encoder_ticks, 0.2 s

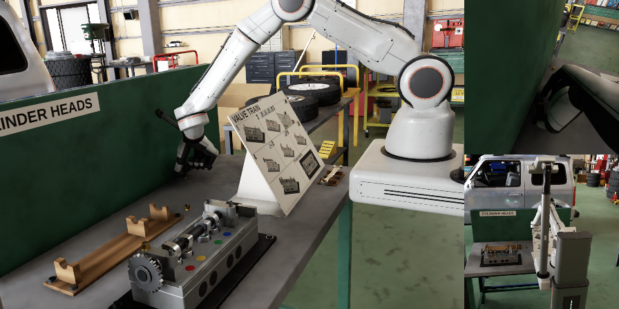R joints -12 50 89 -78 50 147, 780 2 22, 45 6 -89, 2 -100 -5, 11, tips 24 44 155, 25 90 157, 9 62 106, -14 57 94, -30 56 85. Torso joints 570. Base. Camera -13 1051 476, 47 -83 -29, -88 -48 -6
1916,2614,3066,1163,2618,3724,11,24,44,155,25,90,157,9,62,106,-14,57,94,-30,56,85,570,0,0,2048

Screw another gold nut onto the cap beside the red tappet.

1916,2616,3066,1163,2617,3725,11,24,44,155,25,90,157,8,62,105,-14,57,93,-30,56,85,570,0,0,2048
